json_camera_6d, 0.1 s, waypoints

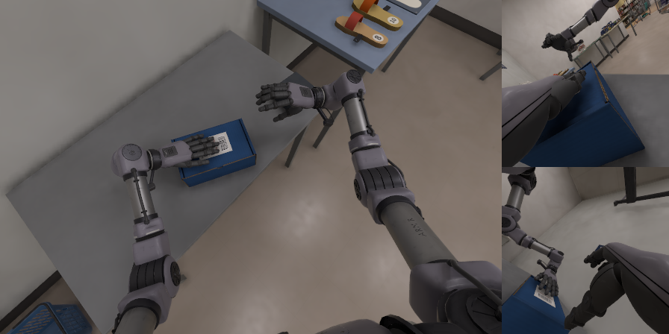R 58 -168 670, -86 31 40, -46 -15 -87, 96, tips 15 -12 123, 26 105 125, 5 107 125, -16 106 122, -39 101 104. L -194 -13 764, 31 20 93, -85 50 18, 30, tips 55 -104 74, 30 -143 97, 5 -153 102, -20 -146 96, -44 -122 86. Base. Camera 758, 0 -36 -93
{"right": {"position": [0.058, -0.168, 0.670], "rotation": [0.204, 0.940, -0.275, -0.464, -0.154, -0.873], "gripper": 0.096, "thumb": [0.015, -0.012, 0.123], "index": [0.026, 0.105, 0.125], "middle": [0.005, 0.107, 0.125], "ring": [-0.016, 0.106, 0.122], "little": [-0.039, 0.101, 0.104]}, "left": {"position": [-0.194, -0.013, 0.764], "rotation": [0.431, 0.842, -0.323, -0.847, 0.501, 0.177], "gripper": 0.030, "thumb": [0.055, -0.104, 0.074], "index": [0.030, -0.143, 0.097], "middle": [0.005, -0.153, 0.102], "ring": [-0.020, -0.146, 0.096], "little": [-0.044, -0.122, 0.086]}, "base": [0.000, 0.000, 0.000]}

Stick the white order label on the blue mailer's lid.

{"right": {"position": [0.058, -0.168, 0.670], "rotation": [0.204, 0.940, -0.274, -0.464, -0.154, -0.872], "gripper": 0.096, "thumb": [0.016, -0.012, 0.124], "index": [0.026, 0.105, 0.125], "middle": [0.005, 0.106, 0.125], "ring": [-0.016, 0.106, 0.122], "little": [-0.040, 0.102, 0.103]}, "left": {"position": [-0.177, -0.022, 0.759], "rotation": [0.423, 0.846, -0.324, -0.851, 0.494, 0.177], "gripper": 0.029, "thumb": [0.055, -0.105, 0.074], "index": [0.030, -0.143, 0.098], "middle": [0.005, -0.153, 0.102], "ring": [-0.020, -0.146, 0.096], "little": [-0.045, -0.122, 0.085]}, "base": [0.000, 0.000, 0.000]}
